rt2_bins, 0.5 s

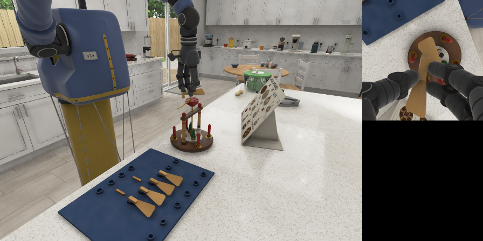R 740 69 293, -3 7 -100, -93 37 5, 10, tips 0 -17 176, 15 16 178, -15 16 178. Base. Camera 1274 -556 530, -62 67 -42, 73 68 0

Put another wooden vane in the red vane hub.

0 107 178 138 132 128 201 255 128 128 128 128 128 128 128 128 128 128 128 128
